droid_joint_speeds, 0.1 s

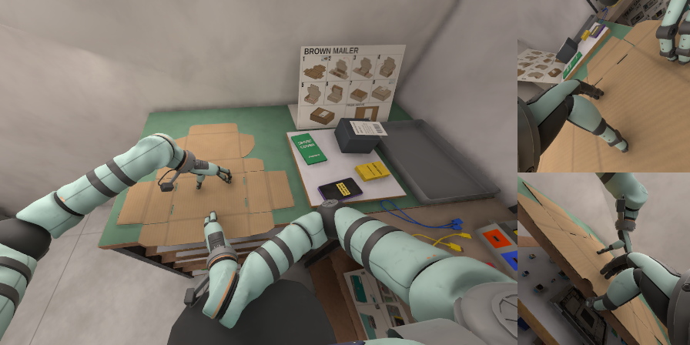R joints 57 11 -90 120 34 -141 145, 335 79 4, 44 9 -89, 87 17 45, 49, tips 13 9 104, 18 70 105, 4 70 105. L joints 55 46 -48 98 103 -72 -13, 489 81 12, 2 -4 -100, -13 99 -4, 81, tips 11 11 103, 18 -89 104, 3 -92 105. Torso joints 209. Base. Head -8 44. Camera 157 -11 502, 59 -10 -80, -14 -99 2

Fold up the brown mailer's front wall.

[0.00, 0.00, 0.00, 0.00, 0.00, 0.00, 0.00, 0.39, 0.000, 0.000, 0.000, 0.000, 0.000, 0.000, 0.000, 0.000, 0.000, 0.00, 0.00, 0.00, 0.00, 0.00, 0.00, 0.00, 0.08, 0.000, 0.000, 0.000, 0.000, 0.000, 0.000, -0.001, 0.015, 0.003, 0.000, 0.000, 0.000, 0.00, 0.00, 0.00]
